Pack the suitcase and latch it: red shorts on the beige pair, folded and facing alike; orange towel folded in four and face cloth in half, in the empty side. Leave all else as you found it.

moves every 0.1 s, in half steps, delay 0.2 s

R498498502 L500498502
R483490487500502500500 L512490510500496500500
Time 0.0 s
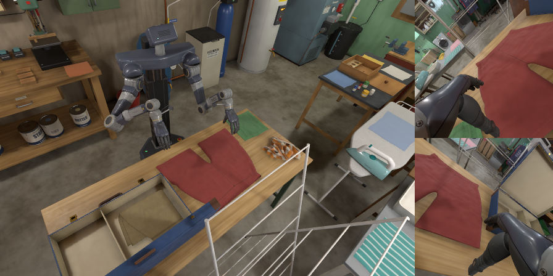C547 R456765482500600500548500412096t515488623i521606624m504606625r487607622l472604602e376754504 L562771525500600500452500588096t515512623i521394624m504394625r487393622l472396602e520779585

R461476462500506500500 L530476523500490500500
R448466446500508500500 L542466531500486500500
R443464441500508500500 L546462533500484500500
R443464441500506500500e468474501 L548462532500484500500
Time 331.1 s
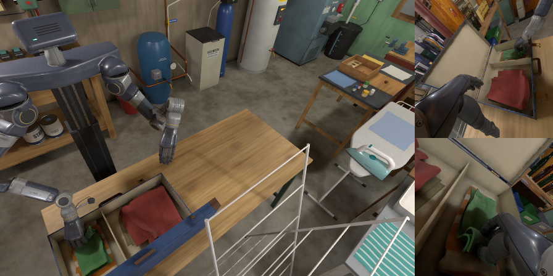C547 R371800347500600500538500407032t515523624i521569626m505570625r487571622l471575611e293708368 L468716420500600500522500598096t515513623i521394624m504393625r488393622l472396602e451725483

Rt500502500m499510500r501509499
Ri500501500
Ri501494502m500503501r500501500l500501500
Ri501493502m500501501r499499501
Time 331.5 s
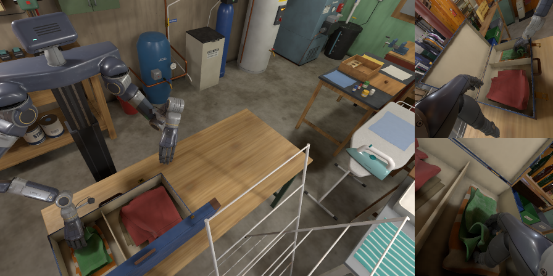C547 R371800347500600500538500407056t515513624i520586623m503583624r489584620l473580609e293709368 L468716420500600500522500598096t515513623i521394624m504393625r488393622l472396602e451725483

Ri501493502m500500502r499497501
Ri500495501m501499501r499495501
Rt500505500m501501501l500498500
Rt500515498i499493499m501497500r500494501
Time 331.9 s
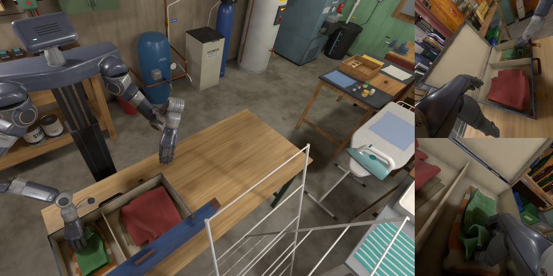C547 R371800347500600500538500407051t516515624i521580625m503583625r488583621l472580609e293709368 L468716420500600500522500598096t515513623i521394624m504393625r488393622l472396602e451725483

Rt501524495i499488498m500494499l500497500
Rt501518496m500494499r500495500l500497500
Rt500507499i500494499m500495499r500494500l500495500
Rt500497502m500496500r500493500l500494500
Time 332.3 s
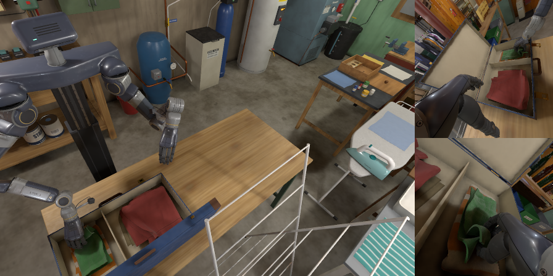C547 R371800347500600500538500407027t516533621i520571624m504579625r488577622l472578609e293708368 L468716420500600500522500598096t515513623i521394624m504393625r488393622l472396602e451725483

Rt499494503i501500501
Rt499494502i500501501r500496500l500497500
Rt499495501l500497500
Rm500497500r500497500
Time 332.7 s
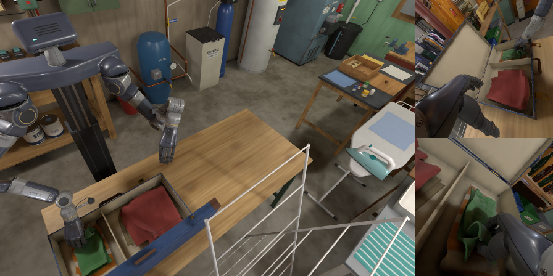C547 R371800347500600500538500407024t516533622i521569624m504576625r488570622l472572609e293708368 L468716420500600500522500598096t515513623i521394624m504393625r488393622l472396602e451725483

hold
Rt500498500m500498500
hold
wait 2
Rt500499501
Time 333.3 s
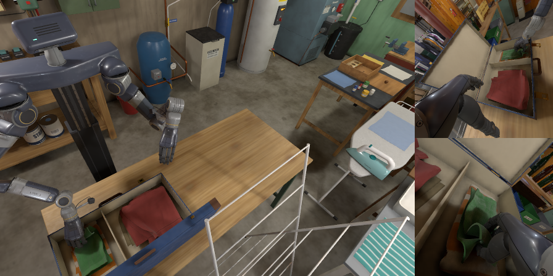C547 R371800347500600500538500407031t515526624i520569625m504574625r488567622l472569609e293708368 L468716420500600500522500598096t515513623i521394624m504393625r488393622l472396602e451725483

hold
hold
hold
Rl500499500
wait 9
R499492504t500499500i500502501m500500501r500501500l500501500
R497484505t500494500i501505501m500502501r500506500l500506500
R495480505t500490500i501509500m500505500r500511500l500511500
R495478505t500489500i500509500m500505500r500511500l500513500e497486492
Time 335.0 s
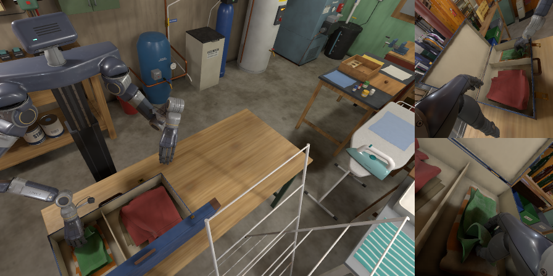C547 R371799347500600500538500407032t515525624i521571626m504575625r488568622l472569609e292708368 L468716420500600500522500598096t515513623i521394624m504393625r488393622l472396602e451725483

R494474503r500508500e496482490
R497470505e494482491
R497470505
R497470505
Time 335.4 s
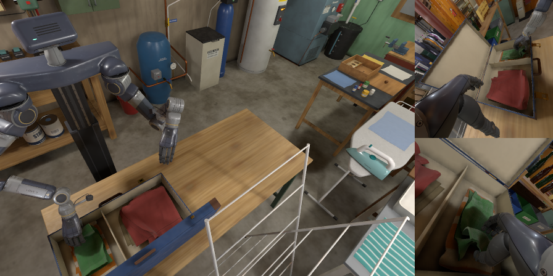C547 R370794348500600500538500407051t515514625i521580626m503580625r488580622l472582610e291705367 L468716420500600500522500598096t515513623i521394624m504393625r488393622l472396602e451725483

R495468507
R495466507
R497454505
R498438500e491464485
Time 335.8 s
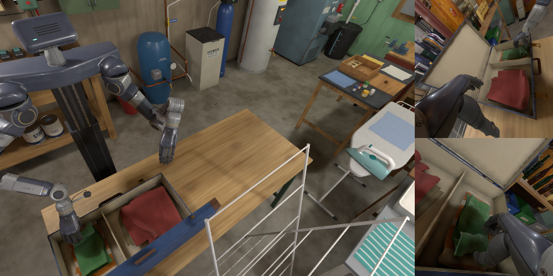C547 R369787349500600500538500407052t515513624i521580626m503580625r488580622l472583609e289702366 L468716420500600500522500598096t515513623i521394624m504393625r488393622l472396602e451725483

R500432500e493458483
R500436502e494464487
R500460502e497478492
Re501492496
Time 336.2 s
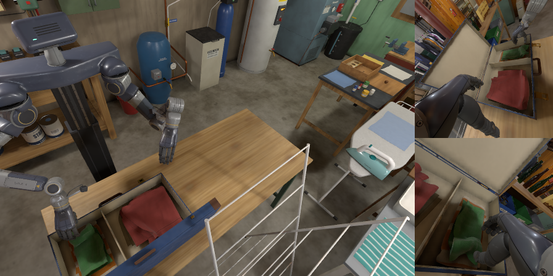C547 R369774349500600500538500407052t515513624i521580626m504580625r488580622l472583609e286695364 L468716420500600500522500598096t515513623i521394624m504393625r488393622l472396602e451725483

hold
R498500502
hold
hold
hold
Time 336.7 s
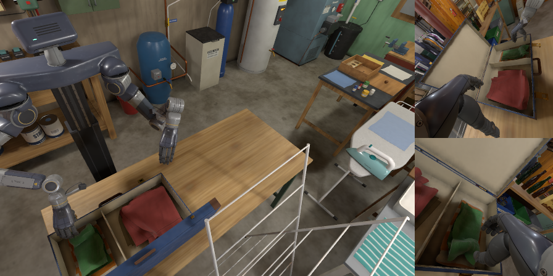C547 R369771349500600500538500407052t515513624i521580626m504580625r488580622l472583609e285692363 L468716420500600500522500598096t515513623i521394624m504393625r488393622l472396602e451725483

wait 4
R515512483500496500500
R531524466500492500500
R538526459500490500500
R538526459500490500500e538502483
R536526459500490498500e540500483
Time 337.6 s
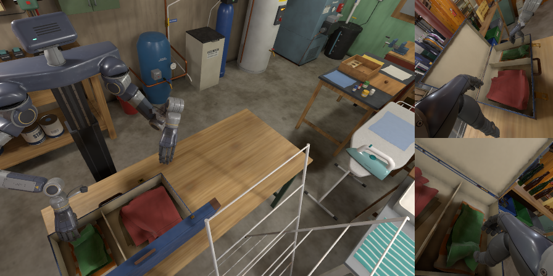C547 R373774345500600500541500409052t515513625i521580626m504580625r488580622l472583609e289693362 L468716420500600500522500598096t515513623i521394624m504393625r488393622l472396602e451725483

R534526460498490498500e540500485
R534526462498490498500
R534526464500490500500
R527526471500492500500
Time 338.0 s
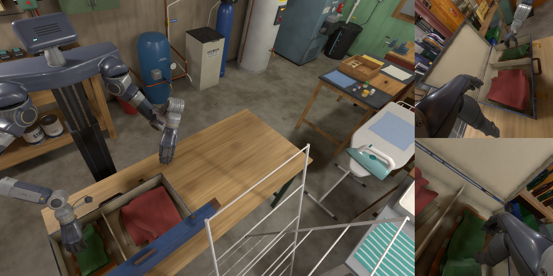C547 R381780336500600500548500412052t515513625i521580626m504580625r488580622l472583609e297693358 L468716420500600500522500598096t515513623i521394624m504393625r488393622l472396602e451725483

R519528479500492498500
R515528483500494498500
R513528483498494500500
R515528483498494500500
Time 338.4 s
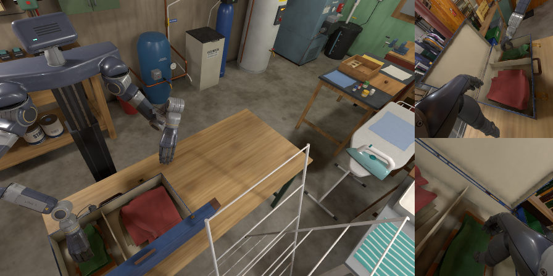C547 R387786329500600500554500416052t515513625i521580626m504580625r488580622l472583609e304695357 L468716420500600500522500598096t515513623i521394624m504393625r488393622l472396602e451725483

R514528485500494500500e532508499
R509524490e524506500
R501520496e515512504
R498520500e509516507
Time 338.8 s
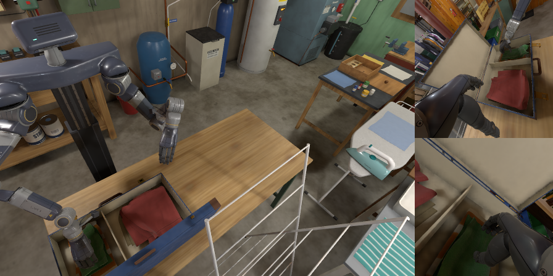C547 R391793325500600500557500418052t515513624i521580626m504580625r488580622l472583609e311697357 L468716420500600500522500598096t515513623i521394624m504393625r488393622l472396602e451725483

R498520502e511514506
R500520500
R500518500
R504510497
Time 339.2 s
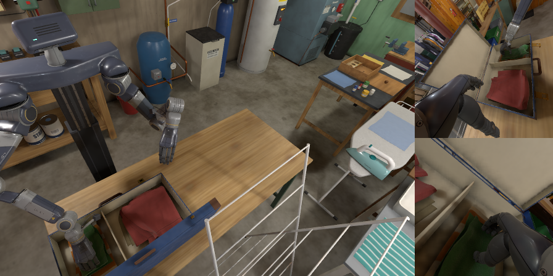C547 R391798324500600500558500418052t515513625i521580626m504580625r488580622l472583609e313700358 L468716420500600500522500598096t515513623i521394624m504393625r488393622l472396602e451725483

R507502491
R507500491t501500500m501501500
R507498491
R509498490t501501500
